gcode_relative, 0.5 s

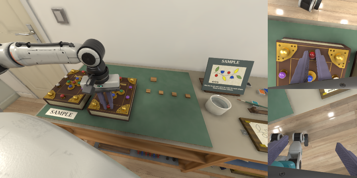R 311 -309 295, 0 0 -100, -17 -98 0, 128. L 330 266 83, 0 0 -100, -53 85 0, 18. Base. Head 27 46. Camera 142 37 478, 62 32 -72, 46 -89 0

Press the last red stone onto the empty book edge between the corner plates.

T2 G91 G1 X-0.7 Y0.2 Z-1.5 A0.0 B0.1 C0.0 S28.5
